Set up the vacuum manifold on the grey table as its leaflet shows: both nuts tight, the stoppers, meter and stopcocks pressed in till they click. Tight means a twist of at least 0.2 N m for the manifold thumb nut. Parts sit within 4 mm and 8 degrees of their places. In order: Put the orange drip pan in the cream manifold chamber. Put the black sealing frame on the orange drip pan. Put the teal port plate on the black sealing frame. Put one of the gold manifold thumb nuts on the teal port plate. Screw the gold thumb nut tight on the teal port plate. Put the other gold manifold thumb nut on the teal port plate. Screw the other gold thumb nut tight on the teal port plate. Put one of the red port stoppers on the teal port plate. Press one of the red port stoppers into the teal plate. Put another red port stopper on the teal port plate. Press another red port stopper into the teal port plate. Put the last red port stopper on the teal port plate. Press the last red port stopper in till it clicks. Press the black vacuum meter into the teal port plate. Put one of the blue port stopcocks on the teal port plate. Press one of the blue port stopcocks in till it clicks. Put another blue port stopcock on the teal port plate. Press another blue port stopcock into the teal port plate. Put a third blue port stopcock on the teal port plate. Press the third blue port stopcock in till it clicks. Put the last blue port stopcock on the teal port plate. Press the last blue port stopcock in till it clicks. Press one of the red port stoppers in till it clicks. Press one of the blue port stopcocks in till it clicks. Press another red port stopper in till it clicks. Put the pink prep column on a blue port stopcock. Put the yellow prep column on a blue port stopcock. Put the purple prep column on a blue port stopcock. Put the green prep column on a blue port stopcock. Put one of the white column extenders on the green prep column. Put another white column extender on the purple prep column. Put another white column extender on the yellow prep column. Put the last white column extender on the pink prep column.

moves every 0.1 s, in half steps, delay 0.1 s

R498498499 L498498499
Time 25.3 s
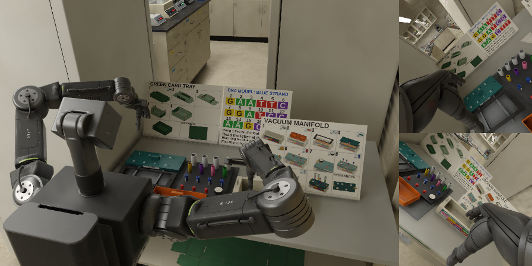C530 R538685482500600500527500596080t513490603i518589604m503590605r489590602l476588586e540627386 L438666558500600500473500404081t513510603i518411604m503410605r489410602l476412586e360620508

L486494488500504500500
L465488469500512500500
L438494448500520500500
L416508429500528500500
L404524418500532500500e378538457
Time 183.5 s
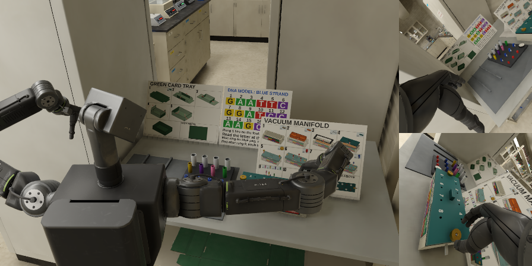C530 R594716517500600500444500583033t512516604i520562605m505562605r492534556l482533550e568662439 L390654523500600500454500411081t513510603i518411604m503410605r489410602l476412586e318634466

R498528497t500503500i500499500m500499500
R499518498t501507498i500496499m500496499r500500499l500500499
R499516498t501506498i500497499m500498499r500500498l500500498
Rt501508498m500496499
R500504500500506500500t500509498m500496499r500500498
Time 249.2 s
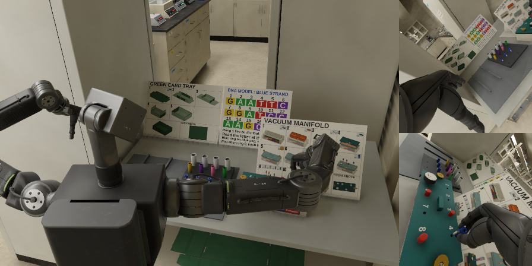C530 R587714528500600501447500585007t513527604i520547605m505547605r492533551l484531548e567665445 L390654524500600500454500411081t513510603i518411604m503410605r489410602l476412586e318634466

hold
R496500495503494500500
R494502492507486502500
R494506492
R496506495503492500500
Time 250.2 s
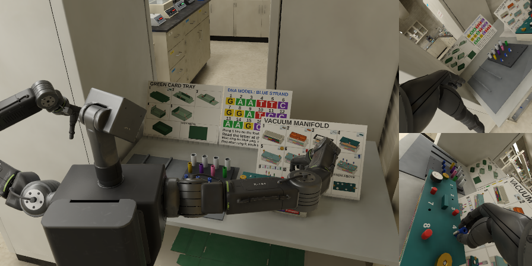C530 R587717527499600503441497581007t513527604i520547605m505547605r492533551l484531548e567665445 L390654523500600500454500411081t513510603i518411604m503410605r489410602l476412586e318634466

R496506498
R499506498
R499502498
hold
hold
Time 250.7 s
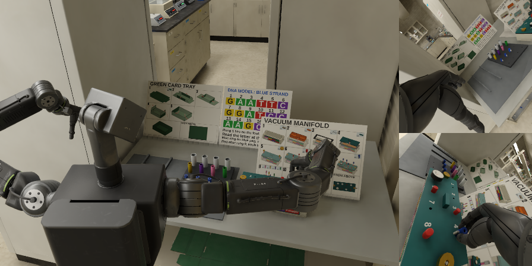C530 R587719527499600503441497581007t513527604i520547605m505547605r492533551l484531548e567666445 L390654523500600500454500411081t513510603i518411604m503410605r489410602l476412586e318634466

R499500498t500506499i499496499m500497499l500499501
R499502498t500502500i500499500m500499500l500500501
Rt500499500i500501500m500501500l500501500
Rt500499500i500501500m500501500l500501499
Rt500498500i500502500m500502500
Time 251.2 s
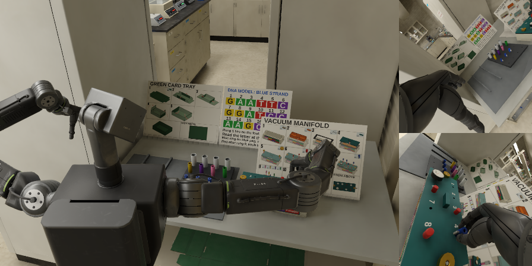C530 R587719527499600503441497581009t513526605i521548606m505548605r492534551l483531548e567666445 L390654523500600500454500411081t513510603i518411604m503410605r489410602l476412586e318634466

R499496498t500498500i500502500m500503500l501500500
R497476500501500502500t500495500i500507500m500508500r500500501l501500501
R494458502505500504500t500494500i499509500m500509500r500500502l500500501
R487456512510500507500t500496500r500500503l500501501
R481468519514500512500
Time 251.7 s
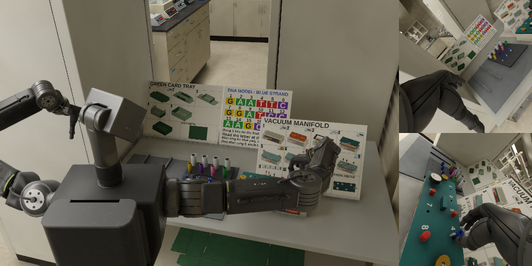C530 R586715528498600505441495581023t512521605i520556606m505557605r492534552l483531549e567665445 L390654523500600500454500411081t513510603i518411604m503410605r489410602l476412586e318634466

R484486519513500511500r500500502l500501500
R490498510509500508500l500501501
R495506504r500500501
R497512500m501500500
R499516498
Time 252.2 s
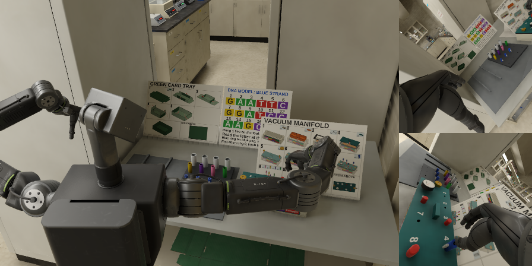C530 R584713531492599512442486580026t512520605i520559606m505559606r492534555l482533550e567665445 L390654523500600500454500411081t513510603i518411604m503410605r489410602l476412586e318634466

R499518496
R499520496
R500524497
R497522500t503496501
hold
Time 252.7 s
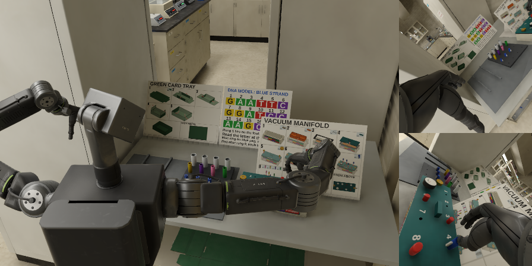C530 R584715531492599512442485580021t510525603i520559606m506559605r492534555l482533550e567666445 L389654523500600500454500411081t513510603i518411604m503410605r489410602l476412586e318634466

R498520504t504493502
R502520503t505492502
R503520500t506492502
R502520496t506491502
R502520496t506490502
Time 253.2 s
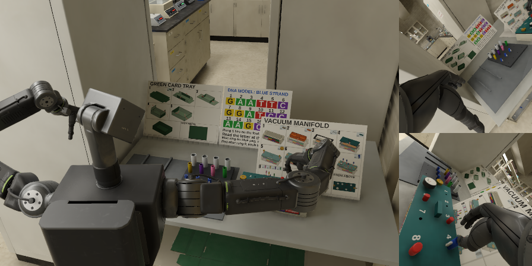C530 R584715531493599512442486580022t510524603i520559606m506559605r492534555l482533550e567666446 L389654523500600500454500411081t513510603i518411604m503410605r489410602l476412586e318634466

R504520499t506489502
R501520502t507488502
R498518501t507487503
hold
Rt507487503
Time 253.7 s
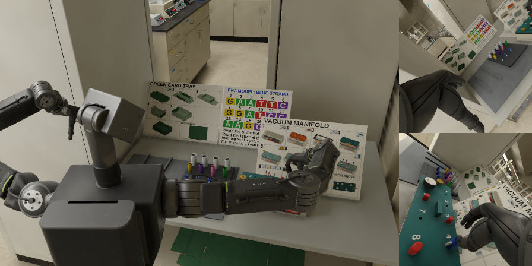C530 R584715531493599512442486580023t512523604i520559606m506559605r492534555l482533550e567666446 L389654523500600500454500411081t513510603i518411604m503410605r489410602l476412586e318634466

Rt507487502
hold
Rt508487501
Rt508487501
R500520500t508485501i500502500m500502500
R500508500t508484501
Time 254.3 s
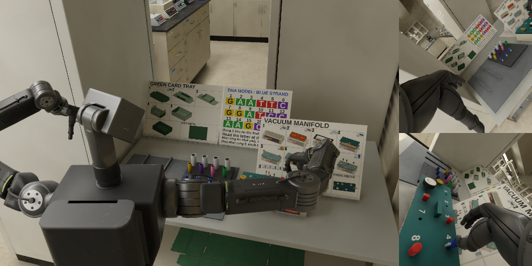C530 R584715531493599512442486580025t512521604i520559606m506559605r492534555l482533550e567666446 L389654523500600500454500411081t513510603i518411604m503410605r489410602l476412586e318634466

R497494500t509484501m500502500
R485472503498498501500t509484501
R466454505500496500500
R432452512499494498500t500499500
R399468522498490497500t494509500
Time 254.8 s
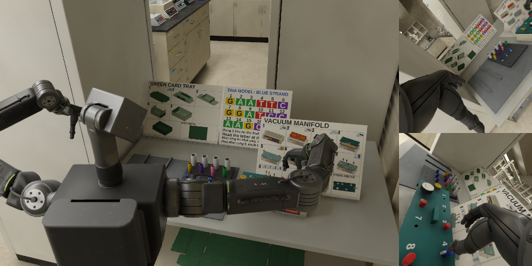C530 R580710533492599511440487579043t520505605i520561606m506561606r492534555l482533550e567665445 L390654524500600500454500411081t513510603i518411604m503410605r489410602l476412586e318634466

R382488529498488497500t493511500
R378500533498486497500t495509499
R378508533496486498500
R376512531495486496500
R376514531495486496500
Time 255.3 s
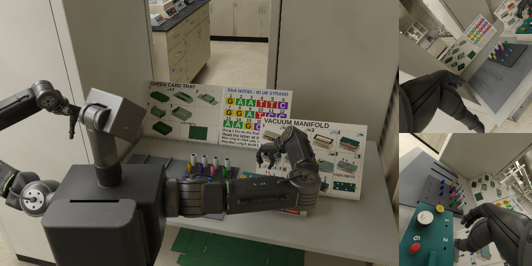C530 R554709539495600507433491573031t513517604i520561606m506561606r492534555l482533550e567665446 L390654524500600500454500411081t513510603i518411604m503410605r489410602l476412586e318634466

R378516530498486497500i500500499
R378520530498486497500
R378522530498486497500e481528561
R381524530496486498500e475528571
R381528530496486498500e470528571
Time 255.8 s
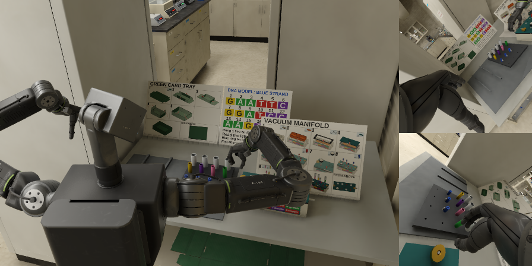C530 R527713547498600504425496566030t513518604i520561605m506561606r492534555l482533550e564672457 L390654523500600500454500411081t513510603i518411604m503410605r489410602l476412586e318634466

R382534529496486498500
R388542527498488497500
R415556520498490497500
R445562513
R474546505
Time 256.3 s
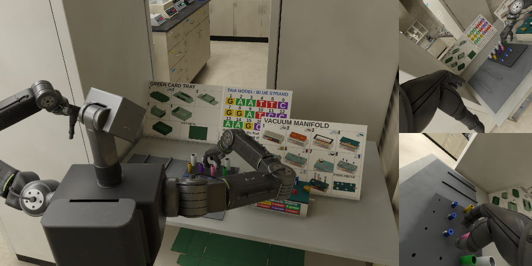C530 R505721553500600501419499559030t513518604i520561605m506561606r492534555l482533550e557679473 L390654524500600500454500411081t513510603i518411604m503410605r489410602l476412586e318634466

R490522500
hold
hold
hold
R499520498t500502500i500498500m500497499
R498540497t500504500i500496500m500494499
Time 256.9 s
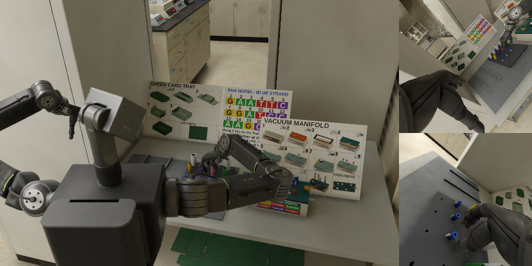C530 R502727553500600501419500558030t513518604i520561605m506561606r492534555l482533550e555682475 L390654523500600500454500411081t513510603i518411604m503410605r489410602l476412586e318634466

R498548497t500504500m500495500
R500540497t500504500i500496500m500496500
R500524497t500504500i500496500m500496500
R500510497t500504500i500496500m500495500
Rt500504500i500496500m500495500
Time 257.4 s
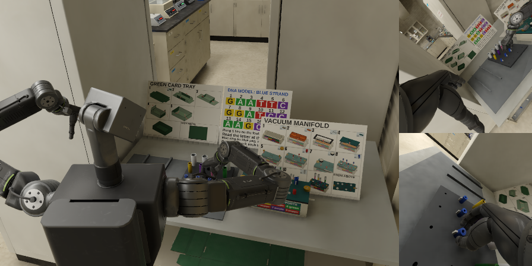C530 R502736553500600500419500558019t513523604i520555605m506554605r492534555l482533550e554685474 L390654523500600500454500411081t513510603i518411604m503410605r489410602l476412586e318634466

Rt500504500i500496500m500495500
Rt500504500i500496500m500495500
Rt500504500i500496500m500495500
Rt500499500i500496500m499500500
Ri500495500
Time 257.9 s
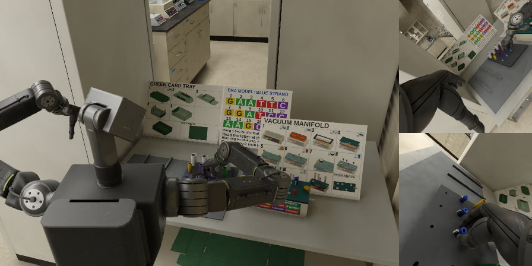C530 R502736553500600501419500558009t513527605i520550605m506548606r492534555l482533550e554685474 L390654523500600500454500411081t513510603i518411604m503410605r489410602l476412586e318634466

Rt500506499i500499500m499497499
Rt501512497i499499499m500494498r500500499l500500498
Rt501510498r500500497
Rt501509497i499497498
Ri499496498l501500498
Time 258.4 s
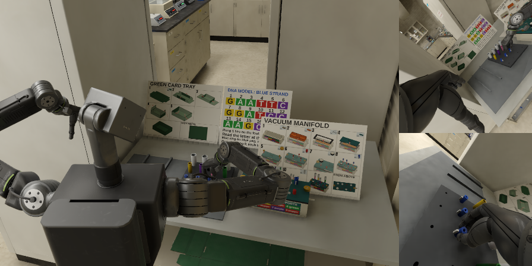C530 R502736553500600501419500558007t513528605i520549605m505547606r492534554l482533549e554685474 L390654523500600500454500411081t513510603i518411604m503410605r489410602l476412586e318634466

Rr500500499l502499500
hold
hold
Rl501499501
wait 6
R499482498
R500464497
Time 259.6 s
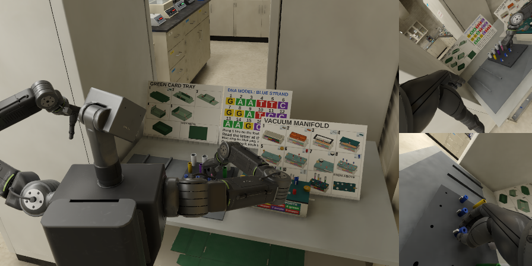C530 R502736553500600501419500558007t513528604i520549605m505547606r492534552l484531549e554685474 L390654523500600500454500411081t513510603i518411604m503410605r489410602l476412586e318634466

R504438495
R510420493
R528404484
R549400472e529452469
R572408460
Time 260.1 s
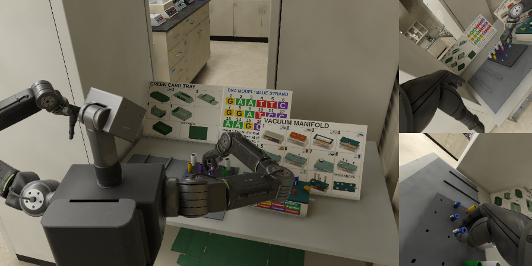C530 R503725553500600501419500558007t513528604i520549605m505547606r492534552l484531549e556680473 L390654523500600500454500411081t513510603i518411604m503410605r489410602l476412586e318634466

R588422451498502501500
R599440445
R606454442
R611466438499502498500
R613474437
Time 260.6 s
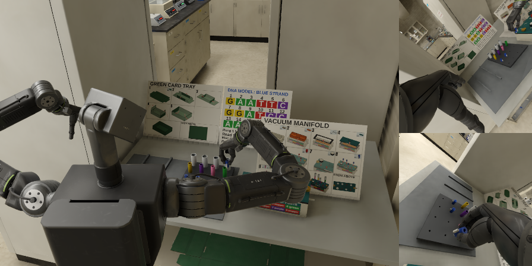C530 R523706542499600501419499559007t513528604i520549605m505547606r492534552l484531549e564670459 L390654523500600500454500411081t513510603i518411604m503410605r489410602l476412586e318635466

R613480437500502500500
R613486437500502500500
R614494436
R613502437499502498500
R611516438
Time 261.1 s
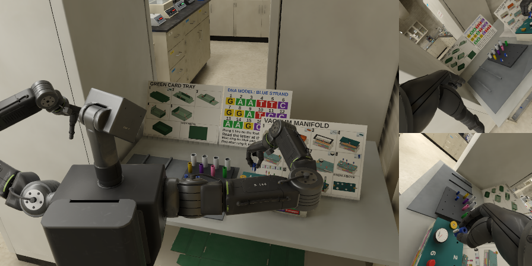C530 R548702528500600501420499560007t513528604i520549605m505547606r492534552l484531549e567662442 L390654523500600500454500411081t513510603i518411604m503410605r489410602l476412586e318634466

R603532444499502498500
R575554457
R547566473499502498500
R521550487
R506524495
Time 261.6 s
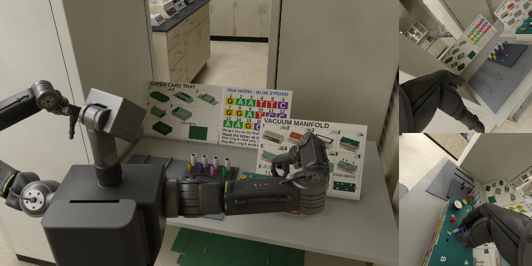C530 R568709518499600501421499561007t513528604i520549605m505547606r492534552l484531549e567658435 L390654523500600500454500411081t513510603i518411604m503410605r489410602l476412586e318634466

hold
hold
hold
R495500494506500498500
R494502492512500496500
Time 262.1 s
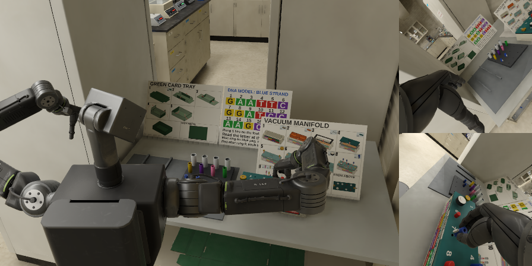C530 R569714517500600500421500562007t513528604i520549605m505547606r492534552l484531549e567659435 L390654523500600500454500411081t513510603i518411604m503410605r489410602l476412586e318634466

R494504492
R495506494
R498508497
R499508498
R499508498
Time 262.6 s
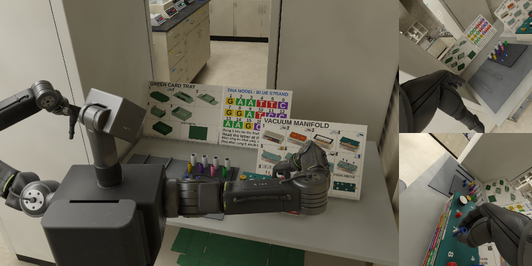C530 R569716516502600505421498562007t513528604i520549605m505547606r492534552l484531549e567657432 L390654523500600500454500411081t513510603i518411604m503410605r489410602l476412586e318634466

R499506498
R499508498
R499508498
hold
hold
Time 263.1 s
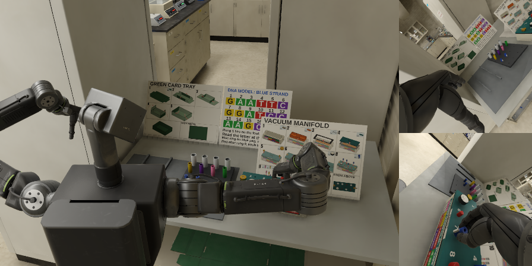C530 R569717516501600506421498562007t513528604i520549605m505547605r492534552l484531549e567657433 L390654523500600500454500411081t513510603i518411604m503410605r489410602l476412586e318634466

hold
R499498498
R499492498
R499484498
R499478498
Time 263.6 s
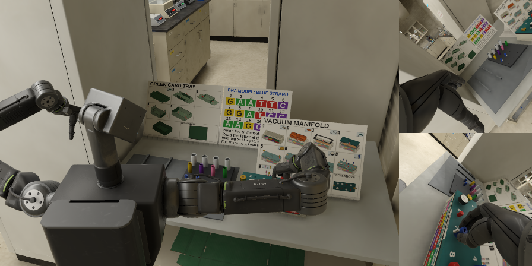C530 R569717516502600506421498562007t513528604i520549605m505547605r492534552l484531549e567657433 L390654523500600500454500411081t513510603i518411604m503410605r489410602l476412586e318634466

hold
R498490497
hold
hold
R499498498
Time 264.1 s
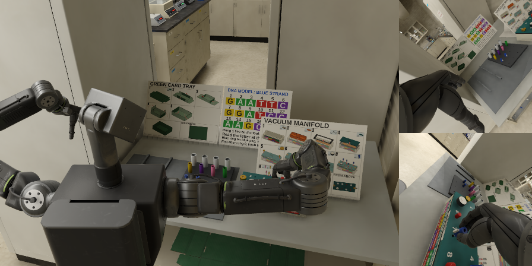C530 R569715516502600505421498562007t513528604i520549605m505547606r492534552l484531549e567657432 L390654523500600500454500411081t513510603i518411604m503410605r489410602l476412586e318634466

R499500498503500500500
R500504500506504501500
R500510500508506501500
R502512499508506501500
R500512497
R500508497
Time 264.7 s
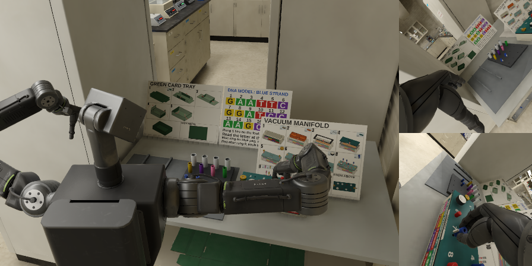C530 R569716517501600510423494564007t513528604i520549605m505547606r492534552l484531549e567656431 L390654523500600500454500411081t513510603i518411604m503410605r489410602l476412586e318634466

R499508498
R499506498
R499508498
hold
hold
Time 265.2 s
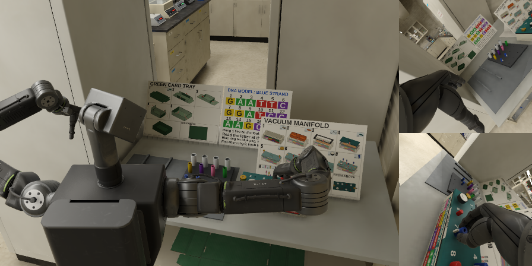C530 R569719516501599510423494564007t513528604i520549605m505547606r492534552l484531549e567656431 L390654523500600500454500411081t513510603i518411604m503410605r489410602l476412586e318634466

hold
R499500498t500506498i499497499m500497498l500499501
R499502498t500502500i500499500m500499500l500499500
Rt500499500i500501500m500501500l500501500
Rt500499500i500501500m500501500l500501500
Rt500498500i500502500m500502500
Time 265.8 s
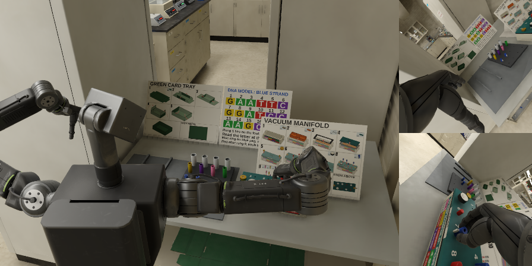C530 R569719517501599510423494564009t513527604i520550605m505548606r492534552l483531549e567656431 L390654523500600500454500411081t513510603i518411604m503410605r489410602l476412586e318634466

R499496498t500497500i500503500m500503500
R496478501500500503500t500494500i500506500m500508500r500500501
R491458502499500506500i500508500m500510499r500500502l500501501
R484456509499500513500i500505500
R476468515499498518500m500503500r500500502
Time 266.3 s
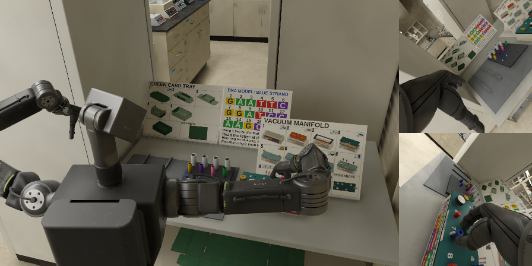C530 R569716517499599510423493564021t513522604i520556605m505555605r492534553l483531549e567656431 L390654523500600500454500411081t513510603i518411604m503410605r489410602l476412586e318634466

R479486515499498518500t499499500l500501500
R487498509
R494506502r500500501
R496512498
R498516497
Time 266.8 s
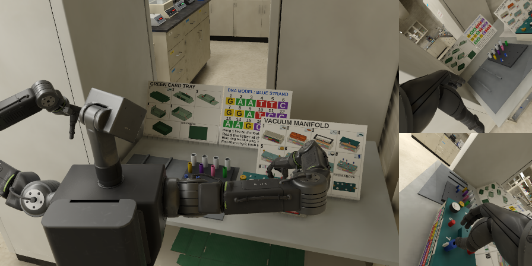C530 R565713520489599509424486563025t512520604i520558605m505559605r492533555l482533550e567658434 L390654524500600500454500411081t513510603i518411604m503410605r489410602l476412586e318634466

R500518497
R500518497
R500522497
R499520498t502496501
R497518500
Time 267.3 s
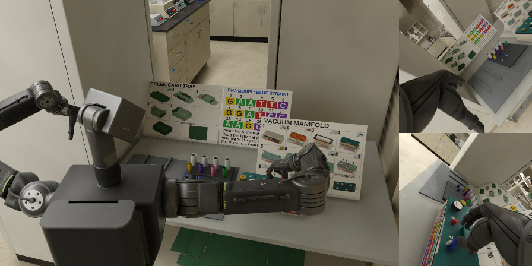C530 R565715519490599510424486564021t510524603i520558605m505559605r492533555l482533550e567658434 L390654523500600500454500411081t513510603i518411604m503410605r489410602l476412586e318634466

R498518501t504493502
R501518504t505492503
R503518500
R502518496t506491503
R502518496t506490502
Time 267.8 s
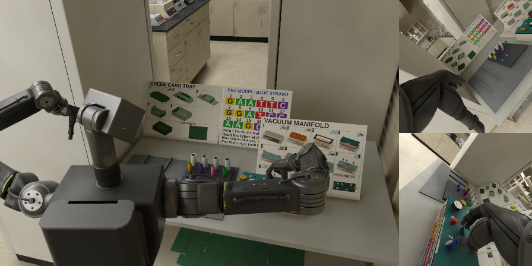C530 R565715519491599510424487564021t510524603i520558605m505559605r492533555l482533550e567658434 L389654523500600500454500411081t513510603i518411604m503410605r489410602l476412586e318634466

R503518500t506489502
R501518502t507487502
R498518501t507487503
Rt507486503
hold
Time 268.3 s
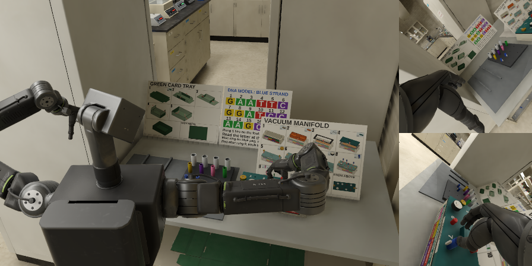C530 R565715519491599510424487563022t511523604i520558605m505559605r492533555l482533550e567658434 L389654523500600500454500411081t513510603i518411604m503410605r489410602l476412586e318634466

Rt508486502
hold
Rt509487501
Rt509484501i500503501m500502500
R502520496t509483500i500503500m500503500
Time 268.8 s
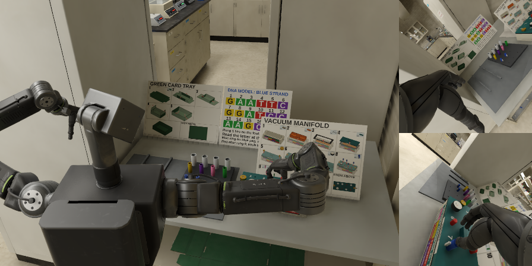C530 R565715519491599510424487563025t512521605i520558605m505559605r492533555l482533550e567658434 L389654523500600500454500411081t513510603i518411604m503410605r489410602l476412586e318634466

R504520495
R504516495t509483501m500501500
R502508496
R500500497t509482501
R497490500t509482501
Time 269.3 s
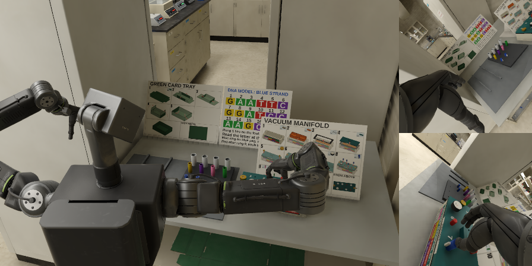C530 R565715520491599509424487563029t512519604i520561605m505561605r492533555l482533550e567658434 L389654524500600500454500411081t513510603i518411604m503410605r489410602l476412586e318634466

R487472502
R469456508498502501500
R437458526499502498500t497505500
R409476542498504497500t493513500
R393496554496504498500t493513500
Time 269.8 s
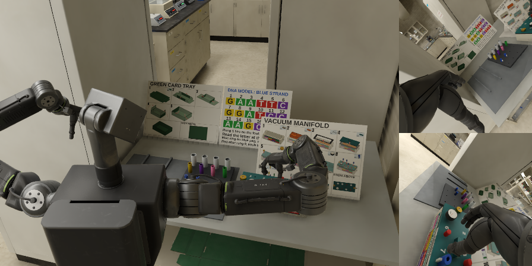C530 R558708523491599508424487564042t518506605i520561605m505561605r492533555l482533550e567658434 L390654523500600500454500411081t513510603i518411604m503410605r489410602l476412586e318634466

R389506554496504498500t496508499
R389514552498504497500
R389518552498504497500
R389520552498504497500e491540569
R389522552498504497500e486538575
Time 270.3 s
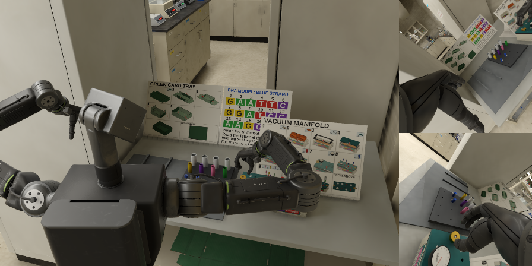C530 R533711535494600505426492567031t513517604i520561605m505561605r492533555l483533550e567665444 L390654523500600500454500411081t513510603i518411604m503410605r489410602l476412586e318634466

R389524552498504497500
R391526550496504495500
R391526550496504495500
R392528552496504495500
R392532552498504497500
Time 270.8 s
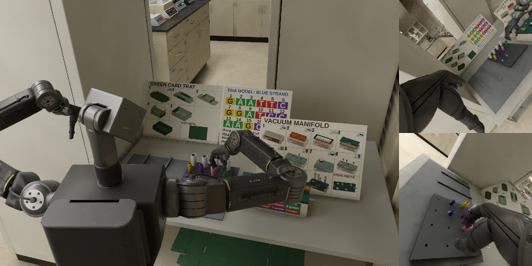C530 R509717547497600502428497569031t513517604i520561605m505561605r492533555l483533550e562674463 L390654523500600500454500411081t513510603i518411604m503410605r489410602l476412586e318634466

R397534548499504496500
R416544537499504496500
R440548527
R469538512
R488520504
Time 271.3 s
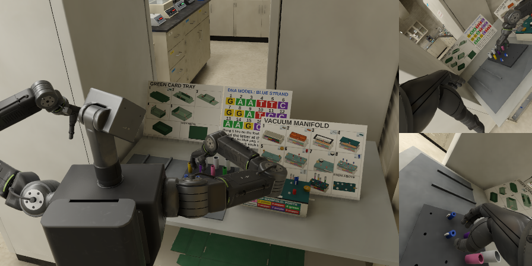C530 R490725557500600500430500571031t513517604i520561605m505561605r492533555l483533550e552682480 L390654524500600500454500411081t513510603i518411604m503410605r489410602l476412586e318634466

R499506498
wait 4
R502500499
hold
hold
R500498497
hold
hold
R500520497t500504500i500496500m500495500e496500505
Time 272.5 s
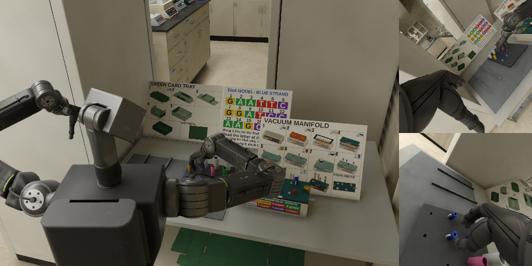C530 R489727557500600501430499571031t513517604i520561605m505561605r492533555l483533550e551683481 L390654523500600500454500411081t513510603i518411604m503410605r489410602l476412586e318635466

R498540497
R498548497i500496500m500495500
R498540497t500504500i500496500m500495500
R500524497i500496500m500495500
Rt500504500i500496500m500494500
